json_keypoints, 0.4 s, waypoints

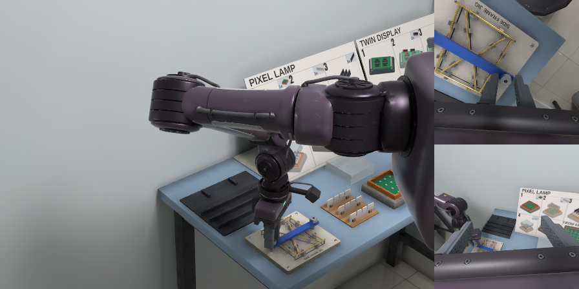R 429 -10 463, 49 79 -37, 85 -53 -2, 110. L 354 300 44, 0 0 -100, -89 46 0, 26. Base. Camera -803 468 991, 86 -3 -51, -4 -100 0
{"right": {"points": [370.0, -105.2, 507.2, 373.5, 24.3, 464.0, 483.7, -44.7, 462.0]}, "left": {"points": [353.7, 300.4, 163.6, 333.4, 310.4, 43.5, 374.2, 289.4, 43.7]}, "base": [0.0, 0.0, 0.000]}

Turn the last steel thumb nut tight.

{"right": {"points": [370.2, -105.2, 507.1, 373.8, 24.2, 463.9, 483.9, -44.8, 461.9]}, "left": {"points": [353.8, 299.1, 163.3, 331.2, 300.6, 43.3, 376.9, 296.6, 43.4]}}
